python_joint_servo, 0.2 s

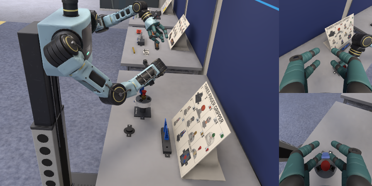R joints 37 -9 -49 70 62 -84 24, 376 190 183, -33 60 -73, 87 49 0, 28, tips 19 -22 131, 19 22 131, -19 14 131, -19 -15 131. L joints -1 68 21 127 90 -69 83, 473 276 419, 60 -48 -64, -63 -78 0, 28, tips 18 22 131, 19 -22 131, -19 -22 131, -19 22 131. Torso joints 872. Base. Camera 341 -1059 837, 2 87 -50, 100 1 6
right.servo_j([0.651, -0.162, -0.857, 1.230, 1.082, -1.471, 0.414])
right.gripper.move(0.028)
right.move_thumb(0.019, -0.022, 0.131)
right.move_index(0.019, 0.022, 0.131)
right.move_middle(-0.019, 0.014, 0.131)
right.move_ring(-0.019, -0.015, 0.131)
left.servo_j([-0.011, 1.191, 0.370, 2.221, 1.563, -1.210, 1.444])
left.gripper.move(0.028)
left.move_thumb(0.018, 0.022, 0.131)
left.move_index(0.019, -0.022, 0.131)
left.move_middle(-0.019, -0.022, 0.131)
left.move_ring(-0.019, 0.022, 0.131)
torso.move(0.872)
base.move(0.000, 0.000, 0.000)

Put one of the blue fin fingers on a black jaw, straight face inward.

right.servo_j([0.639, -0.160, -0.854, 1.224, 1.083, -1.455, 0.403])
right.move_index(0.019, 0.022, 0.130)
right.move_middle(-0.019, 0.001, 0.126)
right.move_ring(-0.019, -0.001, 0.125)
left.gripper.move(0.027)
